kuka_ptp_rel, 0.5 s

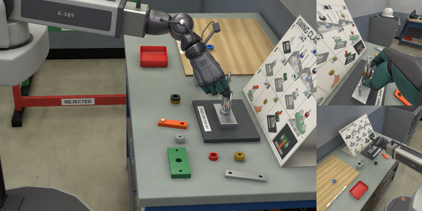R joints 0 83 46 -38 -51 102, 714 -82 963, 51 13 -85, 24 -97 0, 9, tips 15 25 122, 16 65 122, 7 32 74, -8 28 67, -17 30 58. Torso joints 686. Camera 589 -1377 1661, -5 86 -50, 100 7 3

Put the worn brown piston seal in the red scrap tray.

PTP_REL {A1 0.02, A2 8.42, A3 -2.7, A4 3.60, A5 -6.79, A6 -6.14}
GRIP(0.0)
SET_middle({middle_x -0.1, middle_y 1.5, middle_z -2.7})
SET_ring({ring_x 0.2, ring_y 1.3, ring_z -2.0})
SET_little({little_x -0.3, little_y 1.1, little_z -2.0})
